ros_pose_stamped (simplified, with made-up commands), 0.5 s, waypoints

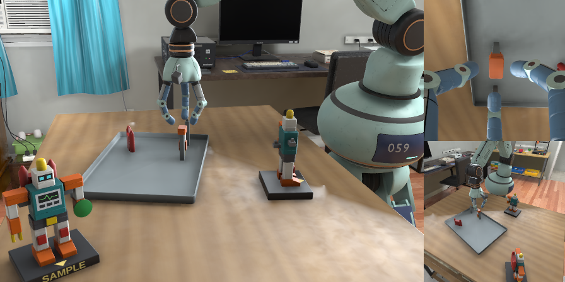R 49 -593 113, 2 1 -100, -66 -75 -2, 43, tips 0 -29 147, 26 15 147, -25 15 147. Base. Camera 1053 -667 423, -93 14 -35, 14 99 1
pose: {position: {x: 0.0492, y: -0.5927, z: 0.1129}, orientation: {x: -0.934, y: 0.356, z: -0.010, w: 0.008}}
gripper: {position: 0.0427}
thumb: {thumb_x: 0.0000, thumb_y: -0.0290, thumb_z: 0.1469}
index: {index_x: 0.0256, index_y: 0.0150, index_z: 0.1469}
middle: {middle_x: -0.0253, middle_y: 0.0149, middle_z: 0.1467}
base: {forward: 0.0000, left: 0.0000, turn_left: 0.000}

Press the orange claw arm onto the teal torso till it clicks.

pose: {position: {x: 0.0478, y: -0.5946, z: 0.1110}, orientation: {x: -0.934, y: 0.356, z: -0.010, w: 0.005}}
gripper: {position: 0.0426}
thumb: {thumb_x: 0.0000, thumb_y: -0.0288, thumb_z: 0.1471}
index: {index_x: 0.0257, index_y: 0.0151, index_z: 0.1468}
middle: {middle_x: -0.0254, middle_y: 0.0150, middle_z: 0.1466}
base: {forward: 0.0001, left: 0.0001, turn_left: 0.000}
